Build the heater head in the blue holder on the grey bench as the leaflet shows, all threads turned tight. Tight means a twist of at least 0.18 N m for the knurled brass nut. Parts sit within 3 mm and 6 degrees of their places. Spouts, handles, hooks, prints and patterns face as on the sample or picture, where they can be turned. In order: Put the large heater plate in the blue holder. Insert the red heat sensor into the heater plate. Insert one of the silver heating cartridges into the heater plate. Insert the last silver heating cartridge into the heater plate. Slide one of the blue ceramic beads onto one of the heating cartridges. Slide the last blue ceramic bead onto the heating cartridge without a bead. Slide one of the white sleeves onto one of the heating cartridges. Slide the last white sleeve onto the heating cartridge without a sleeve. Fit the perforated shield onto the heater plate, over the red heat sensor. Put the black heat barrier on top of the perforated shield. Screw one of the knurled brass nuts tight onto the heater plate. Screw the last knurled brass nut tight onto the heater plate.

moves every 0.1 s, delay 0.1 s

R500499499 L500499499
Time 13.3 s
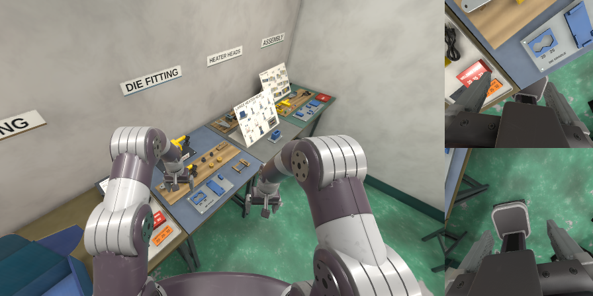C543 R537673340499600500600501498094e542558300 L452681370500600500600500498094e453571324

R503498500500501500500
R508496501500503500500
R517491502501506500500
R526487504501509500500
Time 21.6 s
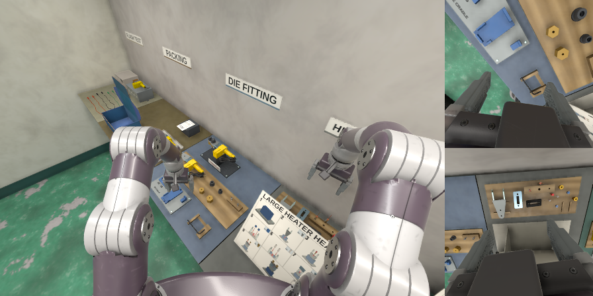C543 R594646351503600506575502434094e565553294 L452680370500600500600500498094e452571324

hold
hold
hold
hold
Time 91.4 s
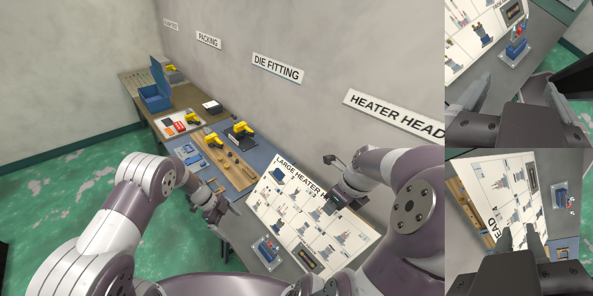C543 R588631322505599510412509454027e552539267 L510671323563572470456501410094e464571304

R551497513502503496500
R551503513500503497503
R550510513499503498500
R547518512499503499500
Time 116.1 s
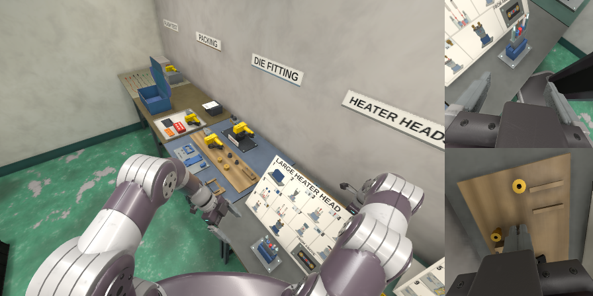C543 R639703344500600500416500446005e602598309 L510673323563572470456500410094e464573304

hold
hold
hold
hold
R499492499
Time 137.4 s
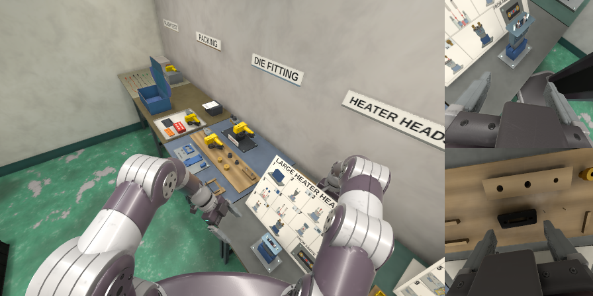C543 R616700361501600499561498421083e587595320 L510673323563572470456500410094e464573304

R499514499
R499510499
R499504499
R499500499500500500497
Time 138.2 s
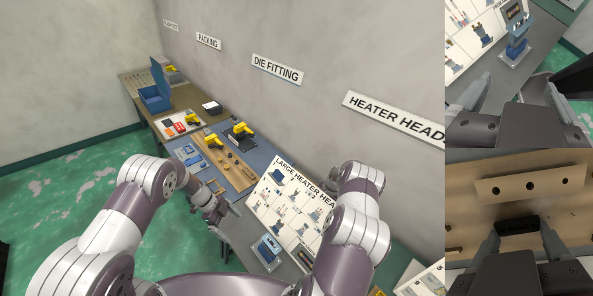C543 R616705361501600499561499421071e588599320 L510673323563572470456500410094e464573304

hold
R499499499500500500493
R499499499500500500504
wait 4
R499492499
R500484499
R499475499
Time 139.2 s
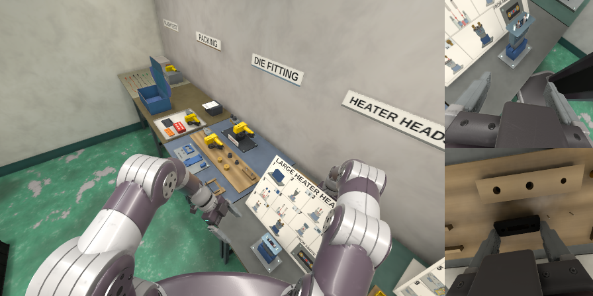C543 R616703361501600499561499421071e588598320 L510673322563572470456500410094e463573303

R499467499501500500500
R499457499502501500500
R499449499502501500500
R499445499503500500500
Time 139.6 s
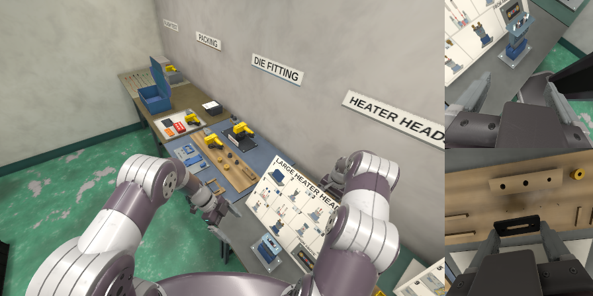C543 R616685361501600502561501420071e585583315 L510673322563572470456500410094e464573304

R499446499504500499500
R497446498505501498500
R494447496505501498500
R488447492505501499500
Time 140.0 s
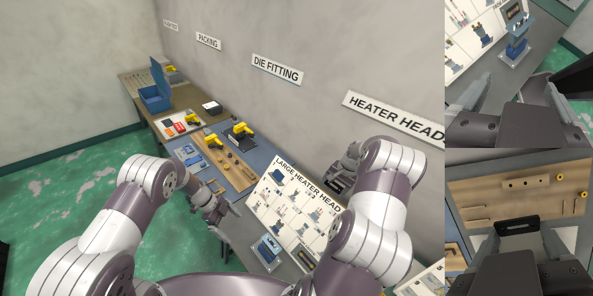C543 R616664361504600509560505420071e581570309 L510673322562572470456500410094e464573304

R483450488504500500500
R477453483503500500500
R471459479502501501500
R465467476501500502500
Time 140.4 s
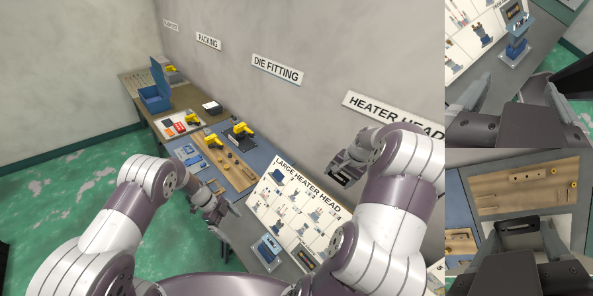C543 R606641355505599516559510420071e569552294 L510673323562572470456500410094e464573304

R461473472501500503500
R458479470500500503500
R456484469499500504500
R456490468499500505500
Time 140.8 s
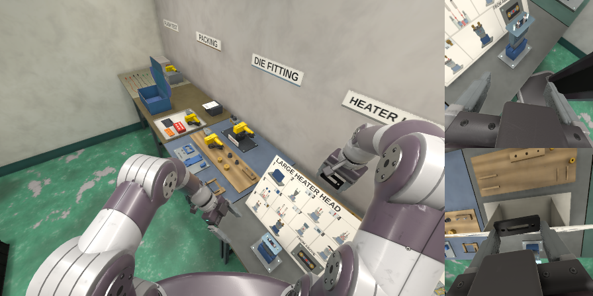C543 R588632342501599517559513420071e558543278 L510673323562572470456500410094e464573304

R456496468498500505500
R454503467497500506500
R455509467495500507500
R457516468493500507500
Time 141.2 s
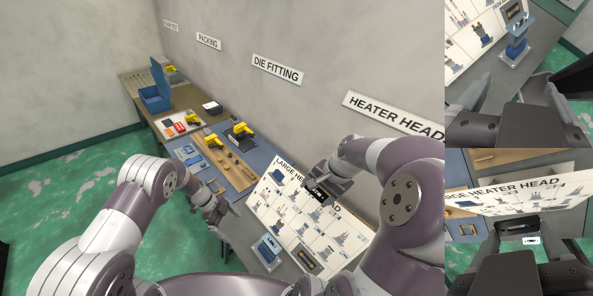C543 R568633329493599513557515419071e550540266 L510673323563572470456500410094e464573304

R459523470491500507500
R462529471489500508500
R466534473488500508500
R469539476489500507500
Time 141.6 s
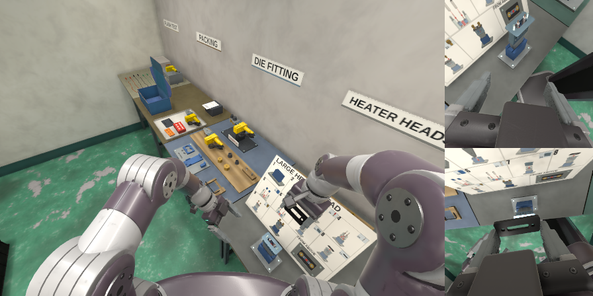C543 R552645316483599498556508418071e549541268 L510673323563572470456500410094e464573304

R472541479491501506500
R477540483494501505500
R482539486497501503500
R489530491499501502500
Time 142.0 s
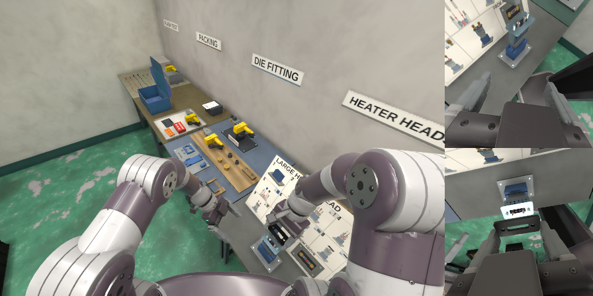C543 R542664309477596488555503416071e550547282 L510673323563572470456500410094e464573304

R495519496
R499508499500500501500
hold
hold
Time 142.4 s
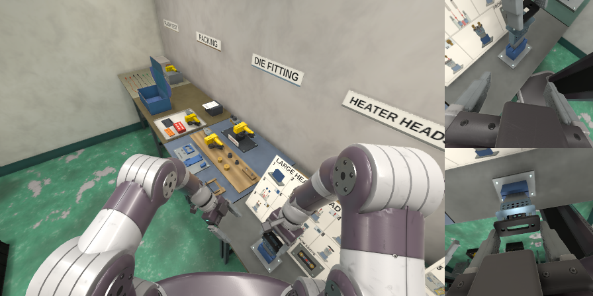C543 R541669308475596488554503416071e551550286 L510673323563572470456500410094e464573304

hold
R499502499499499501500
R500504500497499503500
R500505501497499503500
R500506500498499503500
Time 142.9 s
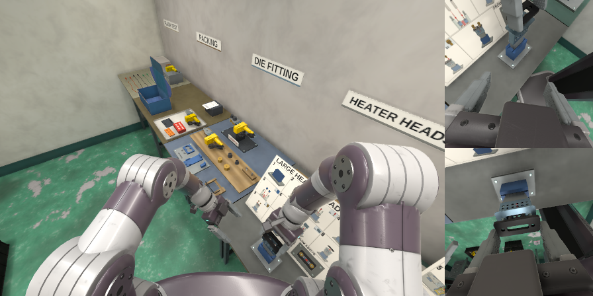C543 R541670308473595484555502417071e552552290 L510673323563572470456500410094e464573304

R500506500
R500505499
R499505499
R499505499
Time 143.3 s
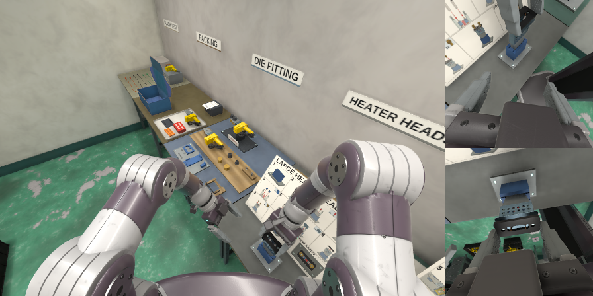C543 R541673308471594483556502417071e553554292 L510673323563572470456500410094e464573304

hold
R500500500
hold
hold
R499500499501500500510
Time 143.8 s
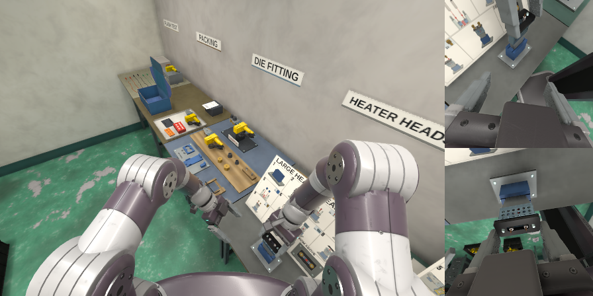C543 R541674309471594483556502417071e553555293 L510673323563572470456500410094e464573304

R499500499501500500508
R500500499500500500500
R500500499
R500498499
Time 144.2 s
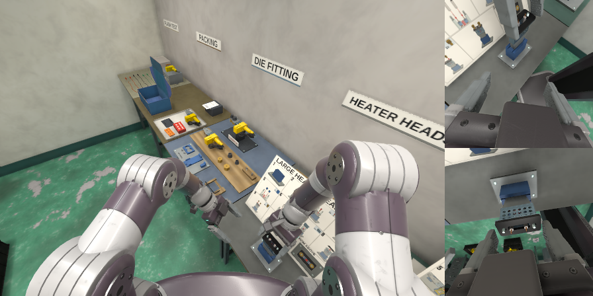C543 R541674308471594483556503417079e553555293 L510673323563572470456500410094e464573304

R500492499
R501486499
R507478500501495500500
R515473501503489500495
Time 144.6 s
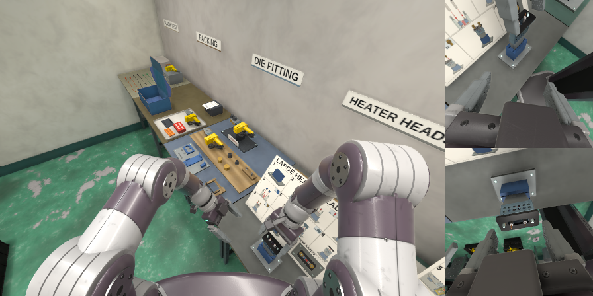C543 R542668309471594483558503419079e553551288 L510673323563572470456500410094e464573304

R524472502504485499500
R531474504504482498496
R534476506505482498500
R535478506507483497500
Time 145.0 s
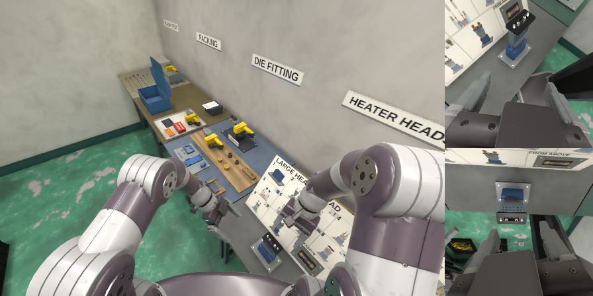C543 R555657311477596484577508436071e554546280 L510673323563572470456500410094e464573304

R535480506508483495500
R535481506508483494495
R534482506508484494500
R534481507508484493500
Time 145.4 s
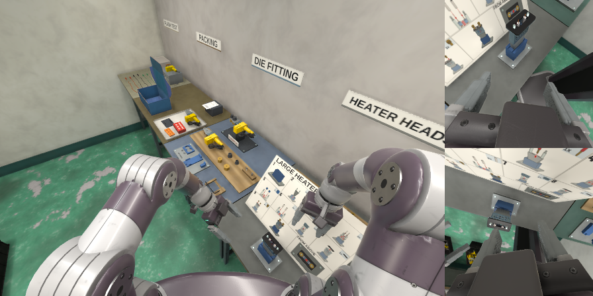C543 R568649313485599491589509456066e555544275 L510673323563572470456500410094e464573304

R534481507507484492500
R536481507506483492495
R536481507505483492500
R537481507505483491497
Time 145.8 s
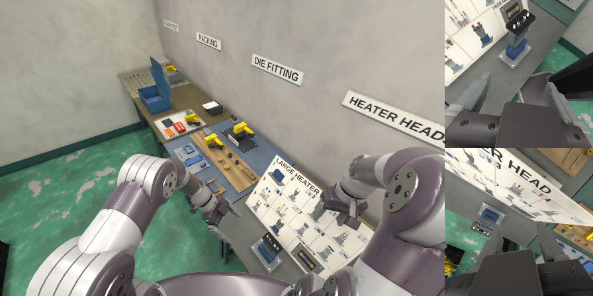C543 R585640317498600501599502483061e555542270 L510673323563572470456500410094e464573304

R539481507503483491500
R540482507502482491497
R541486507500482492500
R543491507499482493497
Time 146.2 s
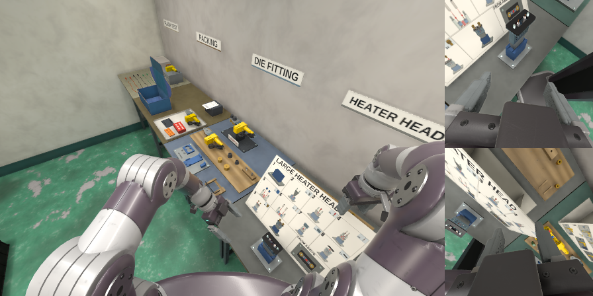C543 R603633320509599505599490510055e558542272 L510673323563572470456501410094e464573304

R543499507498482494500
R542507507497482495497
R539516506496481497500
R533524505496482499497
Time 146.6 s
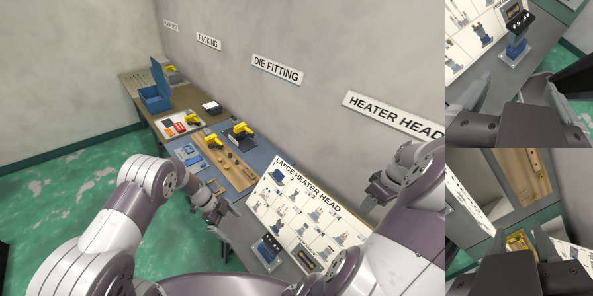C543 R621636323514599504592486537049e569546279 L510673323563572470456501410094e464573304

R527530504495482500500
R523534503495481501500
R518536502495482503500
R514538501495482504496
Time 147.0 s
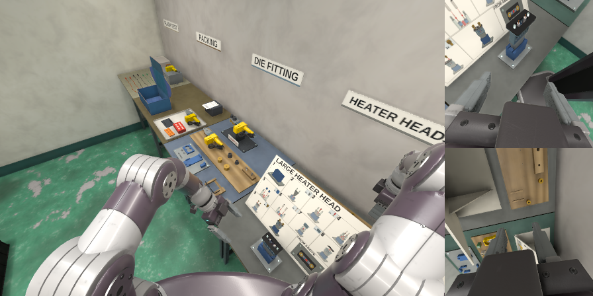C543 R632651325510600500579493562046e582555288 L510673323563572470456500410094e464573304

R512539501496482504500
R511540501497482504500
R511540501498481504500
R512541502499481504500
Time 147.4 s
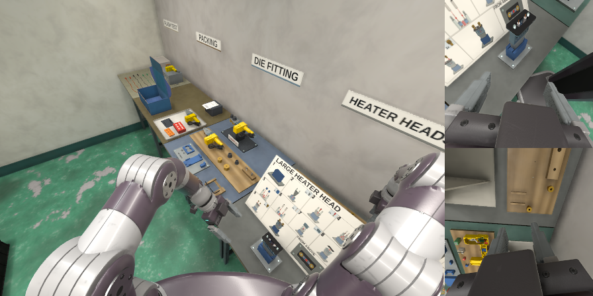C543 R637669326503600496559501581042e592567294 L510673323563572470456500410094e464573304

R513542502501481503500
R513542502502481502500
R512539502503483501500
R510535502503484500500
